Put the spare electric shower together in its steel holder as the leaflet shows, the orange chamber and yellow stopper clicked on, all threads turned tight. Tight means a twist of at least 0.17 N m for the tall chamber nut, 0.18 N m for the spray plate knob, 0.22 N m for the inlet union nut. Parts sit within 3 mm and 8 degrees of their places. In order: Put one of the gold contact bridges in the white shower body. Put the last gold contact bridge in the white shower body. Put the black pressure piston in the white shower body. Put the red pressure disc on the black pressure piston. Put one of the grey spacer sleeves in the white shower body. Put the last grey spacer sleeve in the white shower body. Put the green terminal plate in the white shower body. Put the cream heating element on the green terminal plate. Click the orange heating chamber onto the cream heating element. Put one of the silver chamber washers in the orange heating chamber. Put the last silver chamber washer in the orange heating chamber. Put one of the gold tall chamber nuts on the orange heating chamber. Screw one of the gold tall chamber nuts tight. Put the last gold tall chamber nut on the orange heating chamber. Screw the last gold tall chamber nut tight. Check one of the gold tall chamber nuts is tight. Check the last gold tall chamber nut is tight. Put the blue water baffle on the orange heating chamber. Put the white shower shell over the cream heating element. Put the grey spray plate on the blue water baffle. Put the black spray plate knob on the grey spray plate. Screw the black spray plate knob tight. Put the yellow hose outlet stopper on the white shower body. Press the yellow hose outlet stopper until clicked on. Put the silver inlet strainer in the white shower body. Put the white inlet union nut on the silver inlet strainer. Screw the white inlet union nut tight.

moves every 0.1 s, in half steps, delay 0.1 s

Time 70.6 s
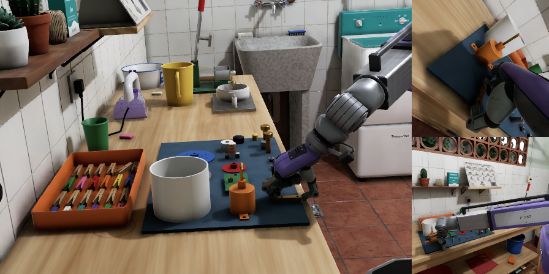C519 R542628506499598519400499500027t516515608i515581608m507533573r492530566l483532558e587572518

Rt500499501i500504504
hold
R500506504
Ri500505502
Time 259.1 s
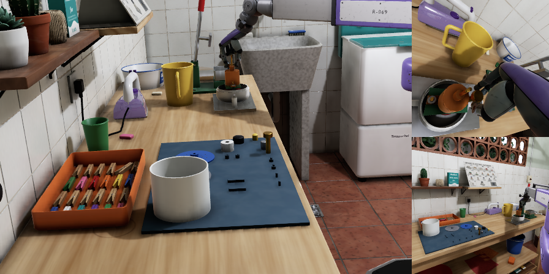C519 R522593732507600498408508539023t513528622i524566623m505566623r492531575l482531566e563541707

R500498498498382502500t501500500r500500501l500501502
R500496498498394502500t501501500m501500500r500500502
R500496498498414502500t501501500l500501502
R500496498498442500500t501501500i500499500r500500502l500501502
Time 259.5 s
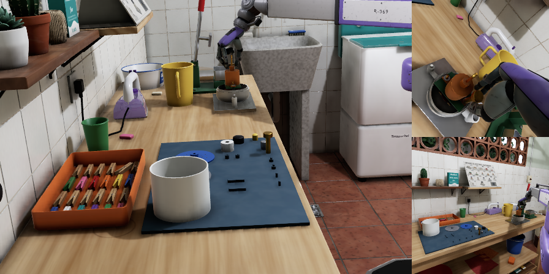C519 R522593732506600504408507460024t514528622i524567624m506566623r492531577l482532568e560541726

Rl500501502
R500498498498492500500
Rl500500502
Rl500500501
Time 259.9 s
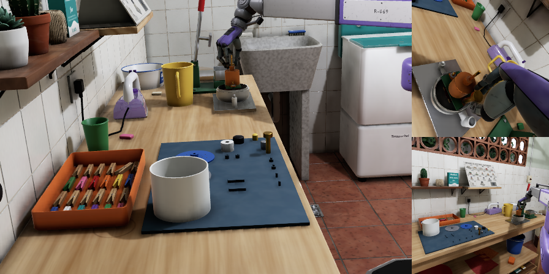C519 R522593732506600503414507450023t515528622i524566623m506566623r492531578l482533570e558541729

Rt500502500i500495499m500498500l500500501
Rt500506500i500492499m500495500
hold
Rt500500499i499500500m500495500
Rt501507498i499498500m500498499r500500499
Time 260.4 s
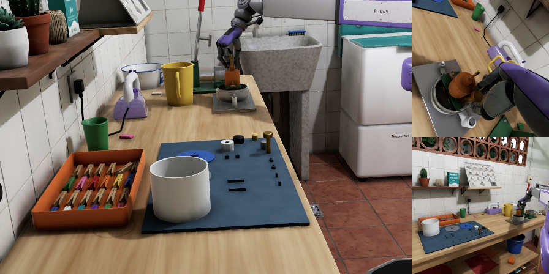C519 R522593732506600503414506450018t514529623i525562623m506563623r492531578l482532570e558541729

Rt502514495i498495499m500495497r500499497l501499498
R502498498t502519494i499492498m500494497r500499496l501499496
Rt502515495i499494498r500499496l502499496
R500498498500504500500r500499496l502499496
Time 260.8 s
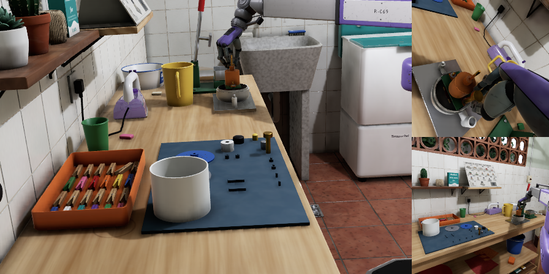C519 R522593732506600503414506450017t515531622i524563623m507563623r492530575l483531566e558542729

R500498498500522500500t502513496r500499496l501499496
R500498498502546500500r500499496l501499496
R500498498502578498500r500499496l501499496
R502498498500602498500t502514495i498493499r500499496
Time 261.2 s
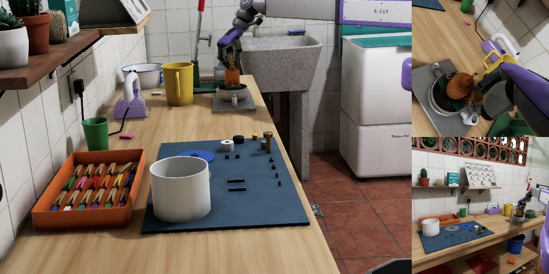C519 R522593732507600502405507468017t515531622i524563622m507563623r492529571l484530562e560542726

R502498500500614500500t502516494i498492498m499493497r500499496l500500498
R502498500502620500500t502518494i498491498m499492497r500499496
R502498498502618500500t502518493i498490497m499491496r500500496l500501499
R502498498504614500500t502514495i499493498m500494497r500500498
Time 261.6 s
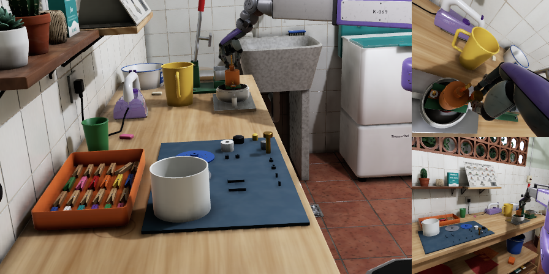C519 R522593732506600495415508552016t514531622i524563623m506563623r492528567l484530559e563541706

R502498500504596500500t501504499i500497500m500498500r500500501
R502498500504570500500t500499500i500501500m501500500l500499501
R502498500502520498500m500501500
R500498498500470498500t501499500i499501500
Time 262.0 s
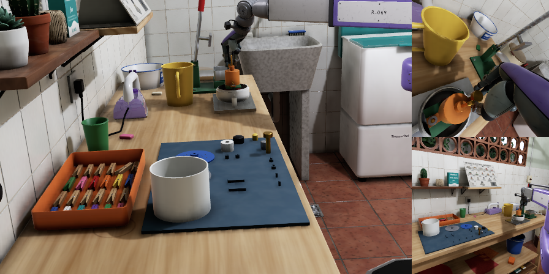C519 R522593732503600494447507585020t514529622i524565623m506564623r492528568l483530559e558542698

R500498498500424498500i500501500m500501500
R500498498500398500500t500499500m500502500
R500498498500384502500i500501499
R500498498500380502500
